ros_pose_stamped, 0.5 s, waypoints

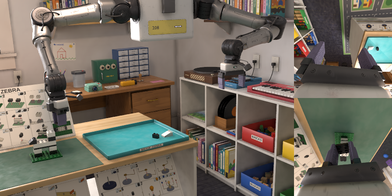R 250 -588 928, 0 1 -100, 93 36 0, 31. L 393 192 1039, 0 0 -100, 0 -100 0, 94. Base. Camera 1779 -664 1379, -93 29 -24, 31 95 -4
right_pose: {position: {x: 0.2504, y: -0.5879, z: 0.9279}, orientation: {x: -0.564, y: -0.826, z: -0.002, w: 0.002}}
right_gripper: {position: 0.0311}
left_pose: {position: {x: 0.3929, y: 0.1916, z: 1.0394}, orientation: {x: 1.000, y: 0.000, z: 0.000, w: 0.000}}
left_gripper: {position: 0.0940}
base: {forward: 0.0000, left: 0.0000, turn_left: 0.000}

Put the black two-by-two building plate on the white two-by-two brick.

right_pose: {position: {x: 0.2639, y: -0.6317, z: 0.9147}, orientation: {x: -0.658, y: -0.753, z: -0.001, w: 0.000}}
right_gripper: {position: 0.0000}
left_pose: {position: {x: 0.3928, y: 0.1917, z: 1.0394}, orientation: {x: 1.000, y: 0.000, z: 0.000, w: 0.000}}
